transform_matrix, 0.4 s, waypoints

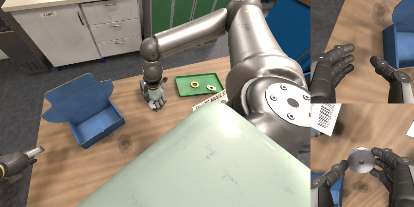R 405 -273 126, -1 0 -100, -97 -23 1, 50, tips 0 -36 144, 23 26 146, 0 32 147, -23 22 145. L 511 258 143, 48 -24 -84, -13 -97 20, 31, tips 0 25 145, 23 -23 147, 0 -24 147, -23 -24 146. Base. Head -39 57. Camera 108 -44 719, 42 -34 -84, -63 -78 0
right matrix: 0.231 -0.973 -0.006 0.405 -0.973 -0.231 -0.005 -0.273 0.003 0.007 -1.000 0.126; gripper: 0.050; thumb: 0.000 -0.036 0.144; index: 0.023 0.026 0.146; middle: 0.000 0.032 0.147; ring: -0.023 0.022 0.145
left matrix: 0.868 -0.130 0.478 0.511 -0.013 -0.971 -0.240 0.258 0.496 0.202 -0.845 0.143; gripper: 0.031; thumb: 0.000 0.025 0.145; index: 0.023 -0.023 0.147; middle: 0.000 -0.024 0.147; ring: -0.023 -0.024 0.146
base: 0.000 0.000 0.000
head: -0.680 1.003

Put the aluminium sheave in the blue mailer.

right matrix: 0.118 -0.993 -0.010 0.446 -0.993 -0.118 -0.003 -0.134 0.001 0.010 -1.000 0.126; gripper: 0.035; thumb: 0.000 -0.022 0.142; index: 0.023 0.019 0.145; middle: 0.000 0.019 0.144; ring: -0.023 0.020 0.145
left matrix: 0.868 -0.130 0.478 0.511 -0.014 -0.971 -0.240 0.259 0.496 0.202 -0.845 0.143; thumb: 0.000 0.025 0.144; middle: 0.000 -0.024 0.146
head: -0.677 1.002
